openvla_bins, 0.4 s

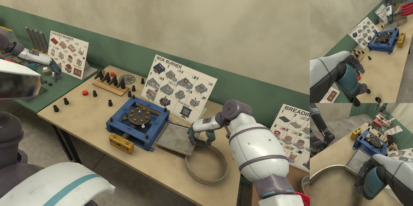R 224 192 824, 8 78 62, -88 -23 40, 36, tips 21 31 153, 34 87 154, 9 88 155. L -544 -121 862, -6 73 68, -88 28 -38, 36, tips 21 -30 153, 33 -86 155, 9 -86 154. Base. Camera 768, 6 -73 -68

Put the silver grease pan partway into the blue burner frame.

108 119 137 133 128 129 46 128 128 128 128 128 128 128 128 128 128 128 128 128 128 128 78 128 128 128 128 128 128 128 128 128 128 128 128
